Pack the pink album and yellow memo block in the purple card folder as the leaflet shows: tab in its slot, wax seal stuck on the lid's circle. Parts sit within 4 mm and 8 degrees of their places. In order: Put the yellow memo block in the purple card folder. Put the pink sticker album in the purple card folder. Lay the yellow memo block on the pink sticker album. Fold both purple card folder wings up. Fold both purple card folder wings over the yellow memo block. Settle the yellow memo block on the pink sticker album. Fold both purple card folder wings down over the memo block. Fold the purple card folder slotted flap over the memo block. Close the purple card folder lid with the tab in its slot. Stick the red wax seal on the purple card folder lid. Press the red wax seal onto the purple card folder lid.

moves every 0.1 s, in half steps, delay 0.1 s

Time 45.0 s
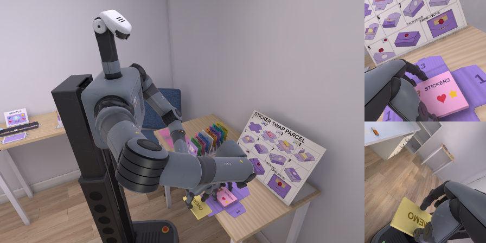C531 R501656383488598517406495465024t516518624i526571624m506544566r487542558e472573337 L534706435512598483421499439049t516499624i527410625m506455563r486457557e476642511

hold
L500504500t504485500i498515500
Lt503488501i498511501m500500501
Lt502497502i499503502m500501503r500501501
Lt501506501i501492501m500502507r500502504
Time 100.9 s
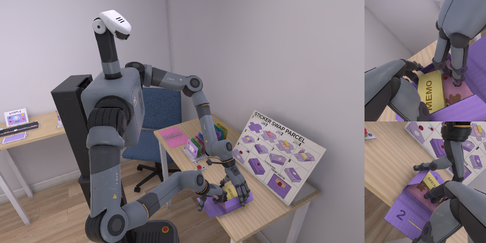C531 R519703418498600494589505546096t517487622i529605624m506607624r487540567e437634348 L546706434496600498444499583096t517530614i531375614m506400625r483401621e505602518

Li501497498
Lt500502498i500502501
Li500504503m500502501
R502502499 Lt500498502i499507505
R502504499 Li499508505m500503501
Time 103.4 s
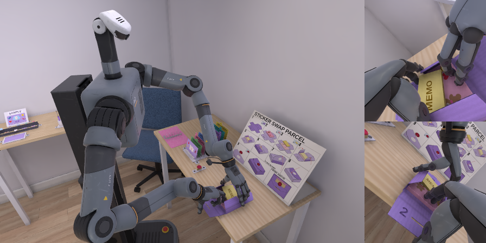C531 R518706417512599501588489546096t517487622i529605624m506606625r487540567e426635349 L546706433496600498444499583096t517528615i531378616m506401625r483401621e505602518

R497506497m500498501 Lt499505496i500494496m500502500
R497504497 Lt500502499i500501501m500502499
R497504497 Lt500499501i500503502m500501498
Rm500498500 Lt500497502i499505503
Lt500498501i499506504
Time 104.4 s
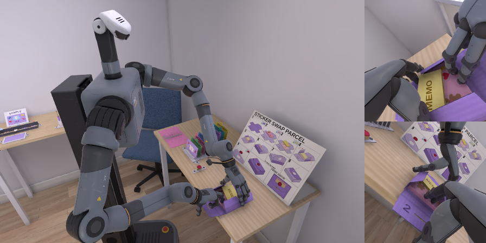C531 R517707416516599504587484546096t517487622i529605624m506607624r487540567e422636351 L546706433495600498444499583096t517529614i531380617m506401624r483401621e505602518

Lt500503498i501494496m500499499
Li501493495m500497497
Ri500503499 Lt500503498m500494496
Li501494495m500496497
Ri500504499 Li501494495m500498499
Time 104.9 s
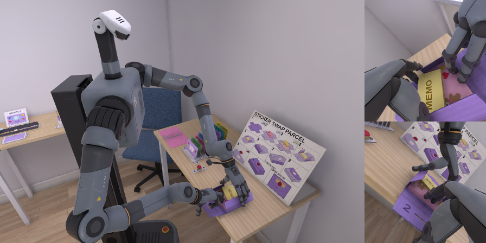C531 R517707416516599504587484546096t517487622i529605624m506607624r487540567e422636351 L546706434496600498444499583096t516531613i531374613m506399623r483401621e505602518

Ri500501500 Li501494495m500502501
Li501494495m500506504
Ri500499500 Li501494495m500507504
Li501494495m500507504
Lt499500500i501494495m500508504
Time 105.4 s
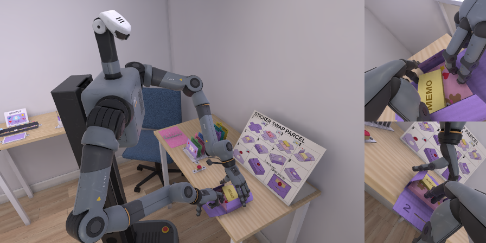C531 R517707416516599504587484546096t517487622i529606623m506607624r487540567e422636351 L546706433496600498444499583096t517531613i532368608m506399625r483401621e505602518

Lt500499500i501494494m500509502
Rm500497501 Li501494493m500508500
Lm500505499
Lt500498502m500501498
Lt500497502i500495494m500499497
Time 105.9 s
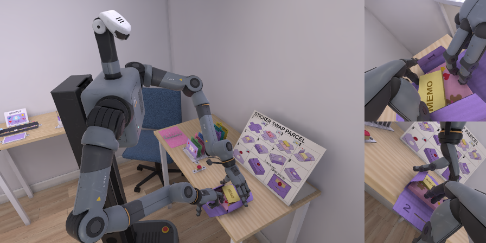C531 R517707416516599504587484546096t517487622i529606623m506607625r487540567e422636351 L546705433496600498444500583096t516531612i533360600m506402626r483401621e505602518

Rt500502501i500496502m500497501 L497506503501500502500t500497502m500499497
Rt500507502i499490502m500492500 L495492504490502498500t500497501
Rt500511502i499491501m500488500 L496474506478502490500t500500501i500497496m500501501
Rt500508501m500488500 L495464524475500489500t500503498i500501500
Rt500505500i500495500m500494500 L493466543481498491500i500501502m500500502
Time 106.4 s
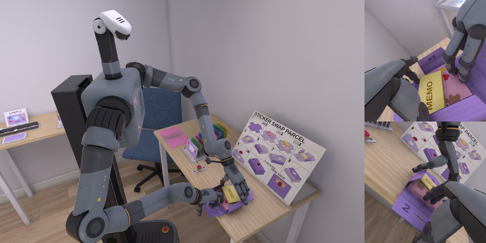C531 R517706416517599504587484546091t517493624i528598625m506603624r487540567e422636351 L546703434499600490445507583096t517524617i533356596m506400623r483401621e502607526

Rt500503499m500494500 L487472560t499510494m500500501
Rt500501500i500498500m500498500 L482476573499500498500t499503498i500498498
Rt500511501i499492501m500492501r500500498 L478476584505502502500t500501500i500499499
R499502498t500501500i500496500m500497500r500500499 L477478591508502503500
R505476502493502510500i500495501 L479476597511502504500i500499498
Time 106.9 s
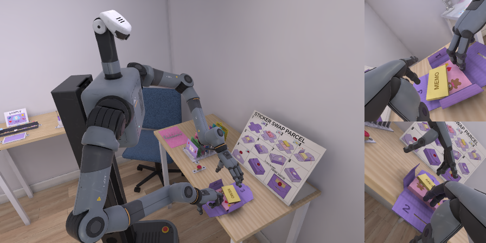C531 R517706416516599504587483546079t517501624i528597624m506596624r487540567e422636351 L542696450503599484445515582096t516530614i533357596m506401624r483401621e494606547

R515444509487504521500i500499500r500500501 L479476597511502504500
R538446522490510522500i500501500 L488484567508502503500i500498497
R565470537495520513500t500499500 L494496527i500497496
R579486546500526504500
R585490548503526501500 L502500499
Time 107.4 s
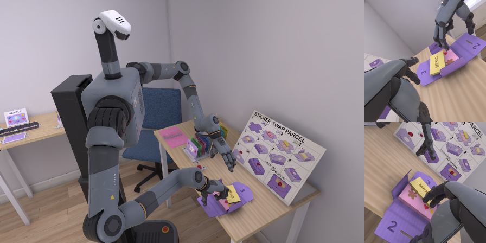C531 R524698420504600497592498539076t517501623i528593625m506594624r487540567e436637350 L538691470501600490446508584096t517526616i533358597m506401624r483401621e490593558

R584492546502526499500
R579492546502526499500e566528571
R554494533500518500500
hold
hold
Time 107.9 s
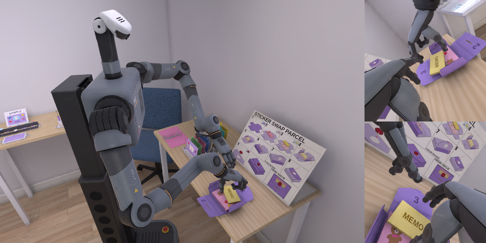C531 R545696432502600498599499517077t517500624i528593625m506594624r487540567e453646368 L538691470500600491446508584096t517526616i533357596m506401624r483401621e490593558

hold
hold
hold
R499520503503500501500t500501500i500499500m500499500
R495538502505500502500t500508501i500496501m500496501r500500499
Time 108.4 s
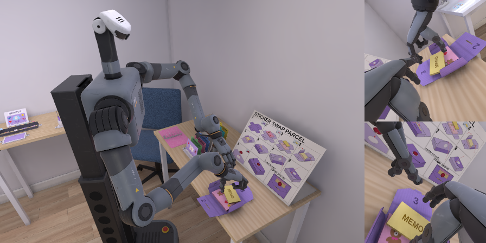C531 R545696432502600498599498517077t517500624i528593625m506594624r487540567e453646368 L538691470500600491447508584096t517527616i533357596m506401624r483401621e490593558

R494540501t500502500i500498500m500497500r500500499
R496530500t500507500i500496500m500496500
R498516501t501514500i500493500m500493500r500500497
Rt500498500i500501500m500501500r500500501
Ri500502500
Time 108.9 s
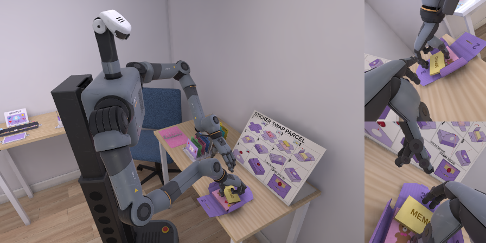C531 R544704432501600500599499517065t517507624i527588625m506588624r487540565e451647370 L538691470500600491447508584096t517527616i533356596m506401624r483401621e490593558

Rt500493499m500504500r500500502
Rt500500499i500498499m500496500
Rt500503500i500496500
Rt500506500i500495500m500495500
Rt500506500i499494500m500495500
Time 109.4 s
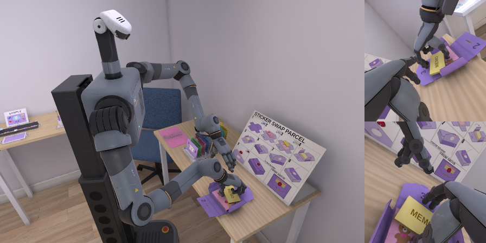C531 R544704432501600500599499517065t517505623i527587624m506587624r487540567e451647370 L538691470500600491446508584096t517527615i533356596m506401624r483401621e490593558

Rm500495500
Rt500505500i500495500m500495500
Rt500505500i500495500m500495500
Rt500501500i500495500m500499500
Rt500504500i500499500
Rt501509500i500498500m500498499r500500497
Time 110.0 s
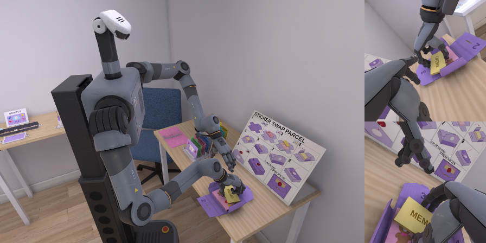C531 R544704432501600500599499517055t516508623i527580625m506580625r487540567e451647370 L538691470500600491446508584096t517527615i533356595m506401624r483401621e490593558

Rt501510500m500497499
Rt501511500i500497500m500496500r500500497
Ri500496500m500496500r500500497
Rr500500497
Rr500500497
R499502498500498500500r500500497
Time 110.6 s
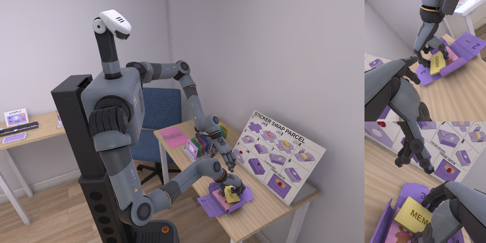C531 R544704432501600500599499517054t517510624i527580625m506580625r487540562e451647370 L538691470500600491446508584096t517528615i533356595m506401624r483401621e490593558

R493500494500490500500
R487500490500480500500r500501497
R481500487500470500500
R478500486500468500500
R479500487500474500500t500509499r500501499
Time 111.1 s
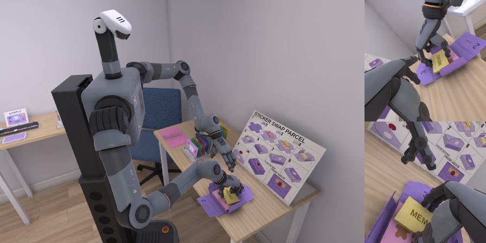C531 R541704430501600500595499530053t517510624i527580625m506580625r487541558e451644364 L538691470500600491446508584096t517528615i533356595m506401624r483401621e490593558

R483500490500484500500
hold
R497500499
hold
hold
